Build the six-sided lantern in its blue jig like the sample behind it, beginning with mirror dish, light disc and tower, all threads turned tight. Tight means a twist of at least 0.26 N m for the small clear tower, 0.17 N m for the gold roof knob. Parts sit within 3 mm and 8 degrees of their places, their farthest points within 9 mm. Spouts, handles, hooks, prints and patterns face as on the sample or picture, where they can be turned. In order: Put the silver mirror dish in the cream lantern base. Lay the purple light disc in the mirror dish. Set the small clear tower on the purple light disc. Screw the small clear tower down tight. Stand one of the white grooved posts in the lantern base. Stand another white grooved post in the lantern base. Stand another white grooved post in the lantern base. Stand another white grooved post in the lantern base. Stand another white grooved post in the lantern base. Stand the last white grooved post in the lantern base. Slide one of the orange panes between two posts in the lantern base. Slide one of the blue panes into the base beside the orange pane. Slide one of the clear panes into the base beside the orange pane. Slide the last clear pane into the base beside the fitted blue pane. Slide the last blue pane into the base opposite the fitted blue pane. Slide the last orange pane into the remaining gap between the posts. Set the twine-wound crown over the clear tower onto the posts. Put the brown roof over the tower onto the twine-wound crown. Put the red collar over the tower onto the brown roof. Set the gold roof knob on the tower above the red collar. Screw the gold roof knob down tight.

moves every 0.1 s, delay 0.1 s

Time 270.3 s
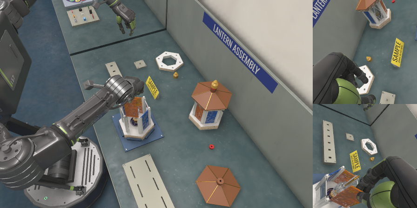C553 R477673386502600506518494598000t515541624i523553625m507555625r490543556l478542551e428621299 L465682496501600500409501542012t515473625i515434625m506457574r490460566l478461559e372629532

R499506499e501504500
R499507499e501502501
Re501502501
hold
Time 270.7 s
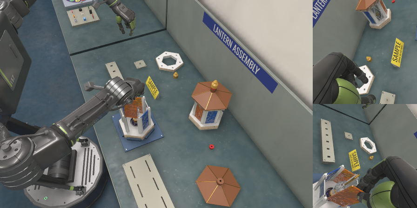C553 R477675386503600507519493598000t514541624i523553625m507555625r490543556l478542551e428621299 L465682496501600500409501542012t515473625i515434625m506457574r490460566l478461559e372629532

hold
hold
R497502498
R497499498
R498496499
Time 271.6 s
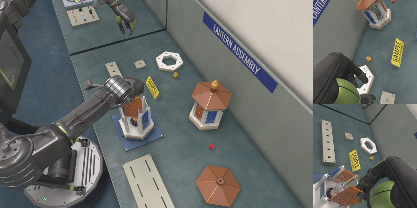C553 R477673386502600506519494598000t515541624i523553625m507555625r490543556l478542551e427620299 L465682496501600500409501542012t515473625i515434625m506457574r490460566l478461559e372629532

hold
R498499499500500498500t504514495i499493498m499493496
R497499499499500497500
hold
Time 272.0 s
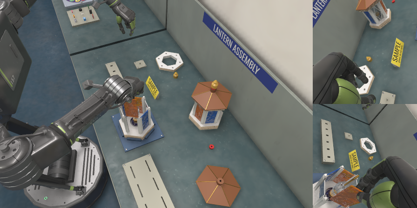C553 R476673386504600506519494598000t515541624i524554626m507554625r490543556l478542551e427620299 L465682496501600500409501542012t515473625i515434625m506457574r490460566l478461559e372629532

hold
hold
R499502500500498500500
R499505500499496500500
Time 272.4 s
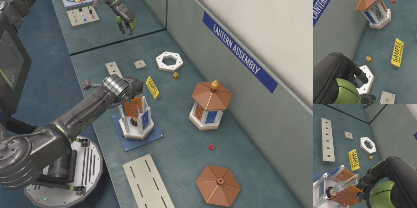C553 R476673386504600505518494598000t515541624i524554626m507554625r490543556l478542551e427619299 L465682496501600500409501542012t515473625i515434625m506457574r490460566l478461559e372629532

R499506499
R499506499
hold
hold
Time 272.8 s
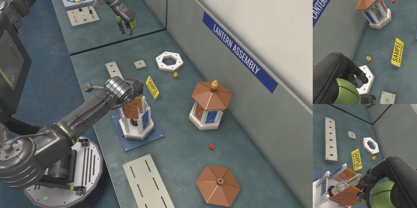C553 R476676386504600504515495599000t515541624i524554626m507554625r490543556l478542551e428621300 L465682496501600500409501542012t515473625i515434625m506457574r490460566l478461559e372629532

hold
R499509500
R499520500
R500529499e504511503
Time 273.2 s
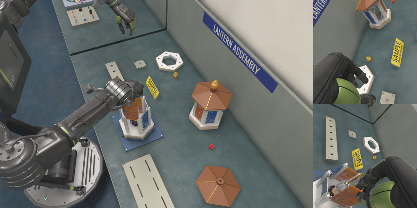C553 R476679386504600504515495599000t515541624i524554626m507554625r490543556l478542551e428622300 L465682496501600500409501542012t515473625i515434625m506457574r490460566l478461559e372629532

R500533499500500500500e504514503
R499536499e505515505
R499536499
R499531499
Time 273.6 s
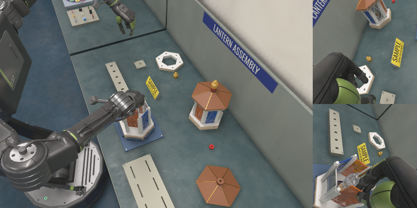C553 R477694386504600504515495599000t515541624i524554626m507554625r490543556l478542551e430628301 L465682496501600500409501542012t515473625i515434625m506457574r490460566l478461559e372629532

R499525499
R499517500
R499510500
R499504499
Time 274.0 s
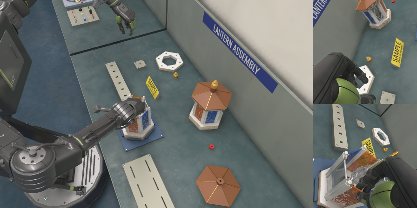C553 R477704387504600504515495599000t516541624i524553626m507554625r490543556l478542551e431634302 L465681496501600500409501542012t515473625i515434625m506457574r490460566l478461559e372629532

hold
hold
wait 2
Lt500504500i500495501m500500504
Rt502514495i498492497m499494498 Lt500516502i501484502m499496521
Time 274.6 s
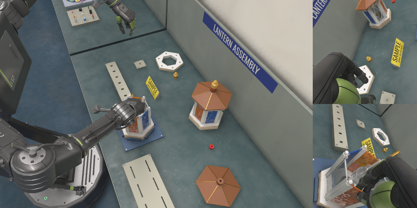C553 R477704387504600505515495599000t516541624i524553626m507554624r490543556l478542551e431634302 L465682496501600500409501542012t515473625i515434625m506457574r490460566l478461559e372629532

Lt500529501i504471501m498475542
Lt500533498i506469498m498450544
Lt500524496i504480497m500444526
Li505490498m502465507
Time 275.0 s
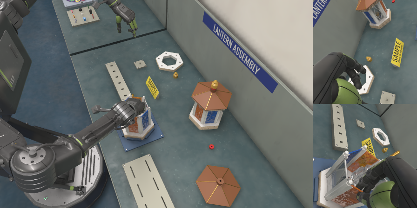C553 R477704387504600505515495599000t515541624i524553626m506554625r490543556l478542551e431634302 L465682496501600500409501542066t515500626i519405627m504433618r490460566l478461559e372629532

Li503496499m502482500
hold
hold
hold
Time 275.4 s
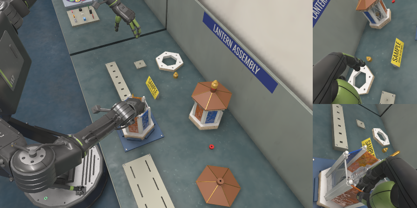C553 R477704387504600505515495599000t515541624i524553626m506554625r490543556l478542551e431634302 L465682496501600500409501542096t515512623i523394624m506394625r490460566l478461559e372629532

Rt502513495 L500499499500499500500t500498501i500501501m500501500
R500501499t501506498i499496499m500497499 L506502501500496499500t500482502i500512501m500512500
R500500499t500499500i500501500m500501500 L514508503500492499500t500483502i500513501
Rt500498500i500503500m500503500 L524521506500487498500i500512500m500511500
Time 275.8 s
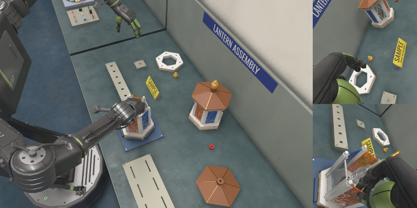C553 R477704387504600505515495599000t515540624i524553626m507554625r490543556l478542551e431634302 L467683496501600499407501538085t515502625i523403626m506401626r490460566l478461559e373629532

R499499499t500496500i500505500m500505500 L531532508500485497500t500492499i500511500m500512500e525503493
R499492499t500493500i500508500m500507500r500499502l500499502 L533538508499485497500t500490500i500512500m500512500e530504490
R499483497500501500500i500506500m500505500r500497504l500499503 L533540508500484497500t500495500i500511500m500512500
R499478489500505501500r500498506l501497504 L533540509500484497500t500496500i500505500m500505500
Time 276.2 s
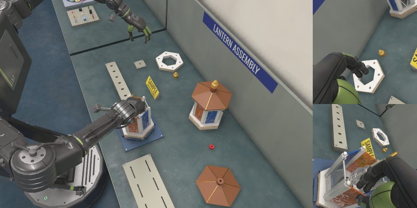C553 R477702387504600504515495599011t515534625i524560626m506561625r490542557l478541552e431633302 L481698500504600499401504516057t515489625i523418625m506416626r490460566l478461559e383630529

R501476479500510500500r500499504l501499505 L533539508500484497500t500497500i500503500m500505500
R503480467499513500500e483483479 L533540508501484497500
R504482459499515501500r500500502l500500503e479486476 L534540508501484496500t500501500m500501500
R504483455500516501500r500500502e476490475 L533540508501485496500t500494499i500504500m500504499r500500499
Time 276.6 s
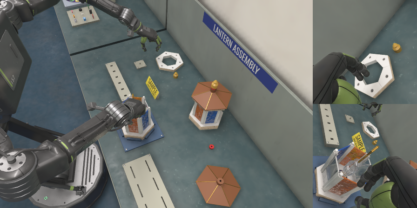C553 R478693376504600503531496595015t515532625i524562626m506562625r490540562l479540557e425627295 L496716503507600500401507493049t515486625i523422625m506422626r490460566l478461559e398637521

R504485453499517501500r500500502l500500502 L528540507501486497500t500500499i501500500m500501500r500500501
R504484453499517501500r500500502 L518533504501489498500t500499500r500500501
R504484454499516501500r500500502 L508524502501494498500i500498500
R504484454499516501500 L502512501
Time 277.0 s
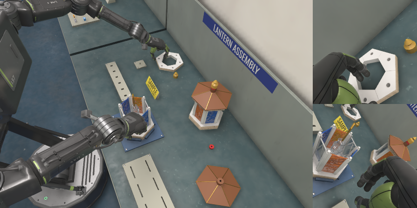C553 R480686355503600501554497584015t515532625i524562626m506562625r490540565l478539559e413624284 L507732505510599502404510475047t515485624i524423626m506423626r490460566l478461559e410649509

R504484455499516501500e477497485 L499503500500499499500
R504486457499516501500
R504490461499515501500
R503496471499512501500
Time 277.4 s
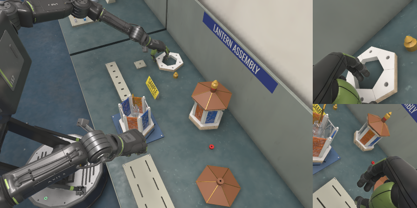C553 R482680335502600500573499568015t515532625i524562626m506562625r490540566l479540559e402624277 L507734505511599502404511474047t515484625i523422625m506423626r490460566l478461559e411652507

R502501482499509501500
R500502492500505501500
R499500498500502500500 L499499501
hold
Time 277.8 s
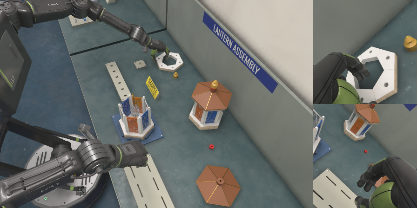C553 R483681328500600500581500559015t515532625i524562626m506562625r490540566l479540559e399625275 L507734505511599502404511474047t515484625i523422625m506423626r490460566l478461559e411652507

hold
hold
R499499501
R499499502
L499499501
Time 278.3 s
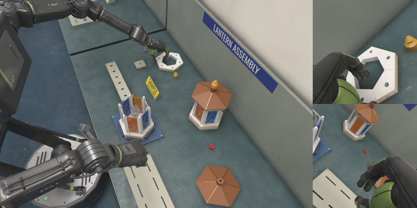C553 R483681328501600499581500559015t515532625i524562626m506562625r490540566l479540559e398625275 L507734506511599502404511474047t515484625i523422625m506423626r490460566l478461559e411652507

R498499502
hold
hold
hold
L498505499
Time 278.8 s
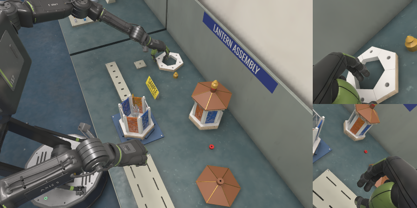C553 R483681329501600499581500559015t515532625i524562626m506562625r490540566l479540559e399625275 L507734506511599502404511474047t515484625i523422625m506423626r490460566l478461559e411652507

L498512499
L499514500
L499512500
L498507500
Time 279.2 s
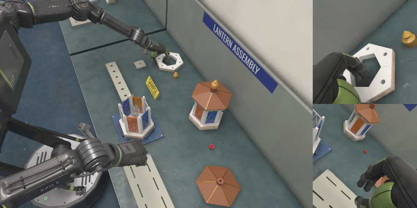C553 R483681329501600499581500559015t515532625i524562626m506562625r490540566l479540559e399625275 L507738506511599502404511474047t515484625i523422625m506423626r490460566l478461559e412655505

hold
hold
hold
Lt500495500i500505500m500505500
hold
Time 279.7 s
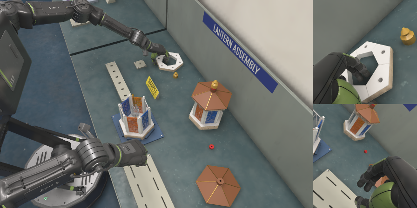C553 R483681329501600499581500559015t515532625i524562626m506562625r490540566l479540559e399625275 L507740505511599502404511474046t515484624i523422625m506423626r490460566l478461559e412657504

Lt500495500i500505500m500506500
Lt500495500i500505500m500506500
Lt500495500i500505500m501506500
Lt500495500i500505500m501506500
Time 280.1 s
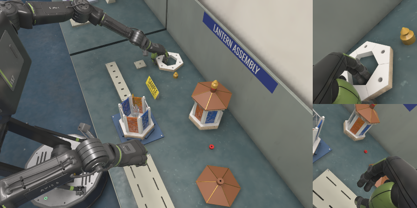C553 R483681329501600499581500559015t515532625i524562626m506562625r490540566l479540559e399625275 L507740505511599502404511474036t515480625i523429626m506430626r490460566l478461559e412657504

Lt500494500i500505500m500506500
Lt500494500i500505500m500506500
Lt500499500i500506500m500501500
Lt501493498i500503499m500504498
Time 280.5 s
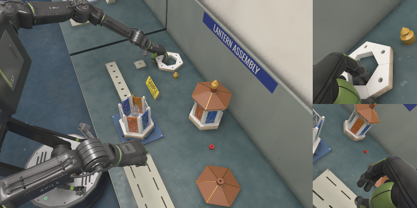C553 R483681329501600499581500559015t515532625i524562626m506562625r490540566l479540559e399625275 L507740505511599502404511474027t515477625i523435626m507436626r490460566l478461559e412657504

Lt502481495i499507498m499509496r500500498l501500498
Lt503471491i498511496m499513494r500500497
L499498500t503468489i498513495m499515493r500500497l501500497
L498490498r500500497
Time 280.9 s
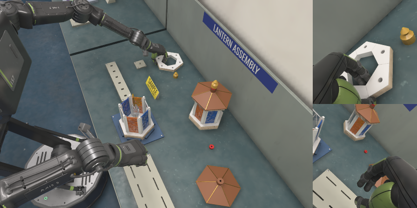C553 R483681329501600499581500559015t515532625i524562626m506562625r490540566l479540559e399625275 L507740505511599502404511474024t515475624i523436625m507436626r490460565l479461558e412657504

L497480494500499500500t503470490r500500497l500500498
L493471481r500500497l500500498e494480513
L487467468500499500500r500500497l500500498e494479514
L484467461e495482511
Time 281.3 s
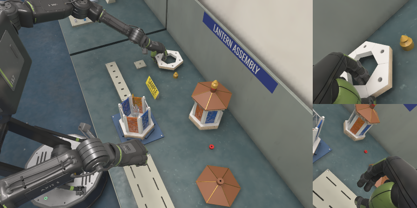C553 R483681329501600499581500559015t515532625i524562626m506562625r490540566l479540559e399625275 L506733501511599502404511473023t515475624i523436625m507437625r490460561l479461555e410652508

L484469458500499500500r500499497l500499498
L484470457
L485470457500499500500
L485470457r499499499l500499499e505487497
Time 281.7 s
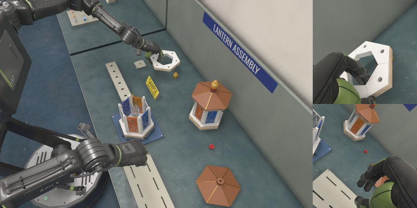C553 R483681329501600499581500559015t515532625i524562626m506562625r490540566l479540559e399625275 L499720484511599503405511472023t515475624i523436625m507437625r490459558l479460553e408645512

L484470456499499500500e508487494
L484470457e510487492
L484470458500499501500r500499499l500499499
L484470458500499501500
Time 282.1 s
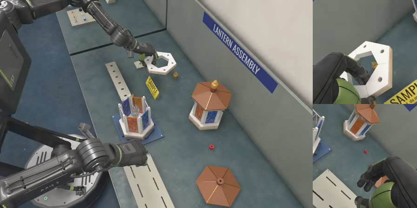C553 R483681329501600499581500559015t515532625i524562626m506562625r490540566l479540559e399625275 L492707465512599502405512470023t515474624i523436625m507437625r490459557l478459552e411639510

L484469457
L484470458500499500500e517486481
L484470458e517485478
L485470458500499500500e518486474
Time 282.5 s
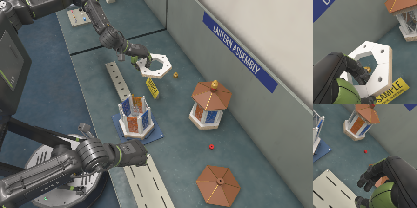C553 R483681329501600499581500559015t515532625i524562626m506562625r490540566l479540559e399625275 L485694446511599503406511469023t515475624i523436625m507437625r490458556l478458551e417634503

L484471458500499501500e517485473
L484469458e516484471
L484470459500499500500e515485469
R499498501 L484470459e514485466
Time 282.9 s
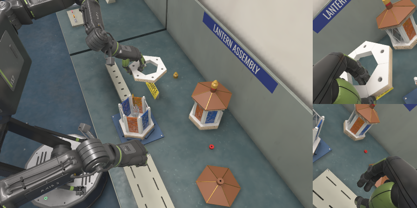C553 R483681329501600499581500559015t515532625i524562626m506562625r490540566l479540559e399625275 L478681428510599503406511468023t515475624i523436625m507437625r490458556l478458551e424627491

L485470459500499500500e512483464
L485471459
L484473458500499500500
L483487458500498500500e506485458
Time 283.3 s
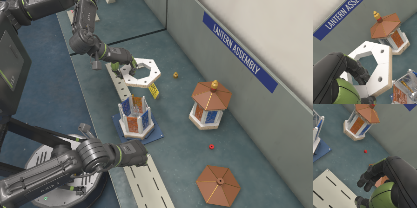C553 R483681329501600499581500559015t515532625i524562626m506562625r490540566l479540559e399625275 L471668409510599504407511466023t515474624i523436625m507437625r490458556l478458551e429620475

L485505461e504488459
L490523475499499500500e504503472
L495535490499499500500
L498537499
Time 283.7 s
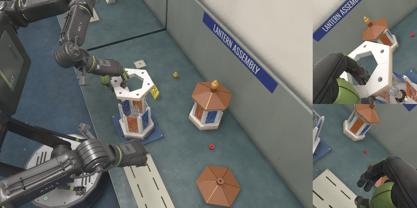C553 R483681328501600500581500559015t515532625i524562626m506562625r490540566l479540559e399625275 L465669393510599504407511464023t515475624i523436625m507437625r490458556l478458551e431617459

L499534502t502471490r500499500
L499532502
L498530500e502517494
L498526500e501512495
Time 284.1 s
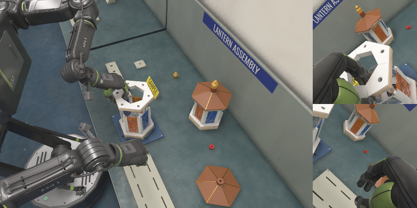C553 R483681329501600499581500559015t515532625i524562626m506562625r490540566l479540559e399625275 L465686393510599504407510463023t515475624i523436625m507437625r490457556l478458551e433626458

L499521501
L499512502
hold
hold
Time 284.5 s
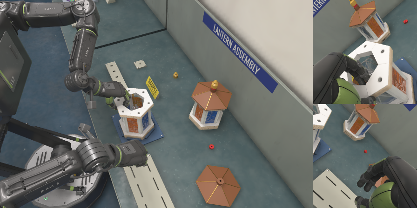C553 R483681328501600499581500559015t515532625i524562626m506562625r490540566l479540559e399625275 L464695392510599504407511464023t515475624i523436625m507437625r490457556l478458551e433631457

hold
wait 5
L499503502
L499506502500500501500
L499508502
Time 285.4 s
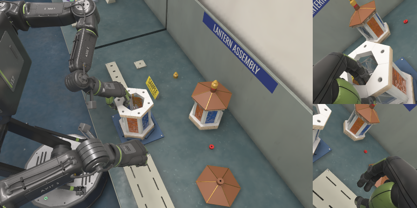C553 R483681329501600499581500559015t515532625i524562626m506562625r490540566l479540559e399625275 L464696393510599503407510464023t515475624i523436625m507437625r490457556l478458551e433631457

L499507501500500501500
L499507501
L499506501
hold
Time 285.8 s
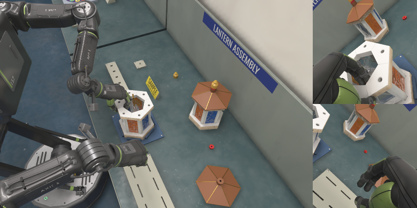C553 R483681329501600499581500559015t515532625i524562626m506562625r490540566l479540559e399625275 L465699393508600504407509464023t515475624i523436625m507437625r490457556l478458551e433633457

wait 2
L499499501t501485496i500506498m499508497
Lt500501500i500501500m500501500
Lt500502500i500498500m500498500
L498497501t500503500i500496500m500496500
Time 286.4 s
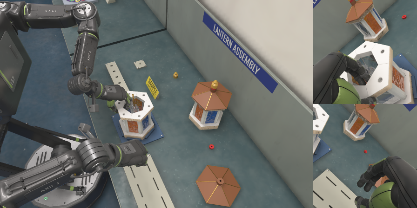C553 R483681329501600499581500559015t515532625i524562626m506562625r490540566l479540559e399625275 L465701393508600504407509464026t515477625i523436625m507436626r490457556l478458551e433634457

L498490501t500508500i500489500m500488500r500501502l500501501
L497482502500501500500i500488500m500487499r500502504l501502505
L488479506500506500500t500503500i500493500m500493500r500501503l500501503
L479481513500511501500i500499500r500501506l501501505
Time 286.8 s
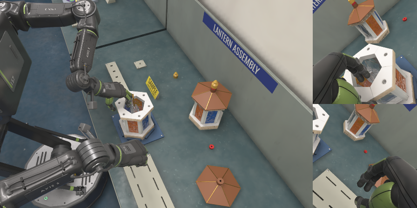C553 R483681328501600499581500559015t515532625i524562626m506562625r490540566l479540559e399625275 L464696393508600503407509465045t515484625i523424625m507424625r490459559l478460554e433632458

L481484528500515502500m499501500l500501504e493482541
Re501497501 L490488543500517503500r500501505e487484557
L500489551499517503500r500500502l500500502e479488565
L507488553499516502500r500500502l501500501e472490565
